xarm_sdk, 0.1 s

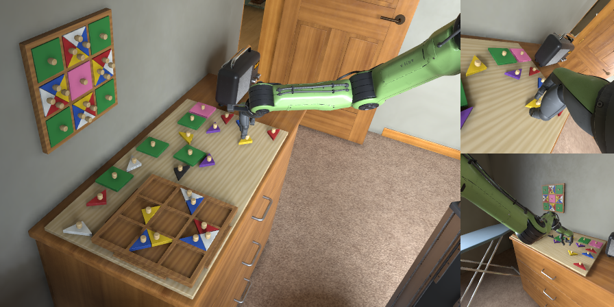R 390 -565 76, -2 -4 -100, -18 -98 4, 12, tips 15 28 124, 15 66 126, 6 44 74, -10 40 66. Base. Camera 790 423 802, -28 -74 -61, -96 26 11
arm.set_servo_cartesian([390.3, -564.9, 75.6, 177.4, 0.6, -10.2])
arm.set_gripper_position(107)
arm.move_thumb(15.1, 27.7, 124.4)
arm.move_index(15.4, 65.7, 125.7)
arm.move_middle(6.3, 43.8, 74.2)
arm.move_ring(-10.2, 40.2, 65.8)
base.move(0.0, 0.0, 0.0)

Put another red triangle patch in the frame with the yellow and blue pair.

arm.set_servo_cartesian([390.1, -564.6, 76.1, 177.5, 0.6, -10.2])
arm.move_thumb(15.3, 27.9, 124.4)
arm.move_index(15.7, 65.0, 125.7)
arm.move_middle(6.2, 43.8, 74.3)
arm.move_ring(-10.2, 40.4, 65.3)
base.move(-14.0, 0.6, -5.0)
